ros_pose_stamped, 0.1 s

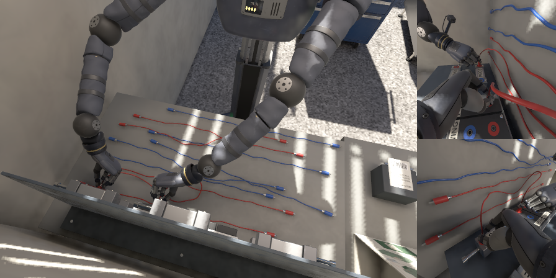R 632 -409 81, 74 -28 -61, -15 82 -56, 0, tips 22 37 124, 18 55 126, 6 45 64, -10 43 57, -21 41 52. L 635 -208 67, 75 -24 -62, 18 97 -16, 0, tips 20 -37 124, 16 -55 126, 6 -45 63, -10 -42 56, -22 -42 51. Base. Camera 780 12 848, -46 -13 -88, -24 97 -1
right_pose: {position: {x: 0.6319, y: -0.4094, z: 0.0813}, orientation: {x: -0.185, y: 0.877, z: -0.238, w: 0.373}}
right_gripper: {position: 0.0000}
right_thumb: {thumb_x: 0.0217, thumb_y: 0.0368, thumb_z: 0.1244}
right_index: {index_x: 0.0180, index_y: 0.0546, index_z: 0.1261}
right_middle: {middle_x: 0.0062, middle_y: 0.0447, middle_z: 0.0636}
right_ring: {ring_x: -0.0105, ring_y: 0.0429, ring_z: 0.0573}
right_little: {little_x: -0.0215, little_y: 0.0413, little_z: 0.0520}
left_pose: {position: {x: 0.6353, y: -0.2081, z: 0.0667}, orientation: {x: 0.049, y: 0.899, z: -0.111, w: 0.421}}
left_gripper: {position: 0.0000}
left_thumb: {thumb_x: 0.0198, thumb_y: -0.0371, thumb_z: 0.1238}
left_index: {index_x: 0.0162, index_y: -0.0549, index_z: 0.1257}
left_middle: {middle_x: 0.0065, middle_y: -0.0454, middle_z: 0.0629}
left_ring: {ring_x: -0.0104, ring_y: -0.0423, ring_z: 0.0562}
left_little: {little_x: -0.0220, little_y: -0.0420, little_z: 0.0508}
base: {forward: 0.0000, left: 0.0000, turn_left: 0.000}

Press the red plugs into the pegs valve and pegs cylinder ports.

right_pose: {position: {x: 0.6301, y: -0.4086, z: 0.0811}, orientation: {x: -0.184, y: 0.876, z: -0.239, w: 0.377}}
right_thumb: {thumb_x: 0.0157, thumb_y: 0.0378, thumb_z: 0.1234}
right_index: {index_x: 0.0180, index_y: 0.0526, index_z: 0.1251}
right_middle: {middle_x: 0.0062, middle_y: 0.0437, middle_z: 0.0676}
right_ring: {ring_x: -0.0105, ring_y: 0.0429, ring_z: 0.0593}
right_little: {little_x: -0.0205, little_y: 0.0403, little_z: 0.0540}
left_pose: {position: {x: 0.6316, y: -0.2059, z: 0.0635}, orientation: {x: 0.041, y: 0.899, z: -0.107, w: 0.422}}
left_thumb: {thumb_x: 0.0198, thumb_y: -0.0361, thumb_z: 0.1238}
left_index: {index_x: 0.0162, index_y: -0.0539, index_z: 0.1257}
left_middle: {middle_x: 0.0065, middle_y: -0.0453, middle_z: 0.0627}
left_ring: {ring_x: -0.0106, ring_y: -0.0425, ring_z: 0.0560}
left_little: {little_x: -0.0216, little_y: -0.0420, little_z: 0.0506}
base: {forward: 0.0006, left: 0.0000, turn_left: 0.002}
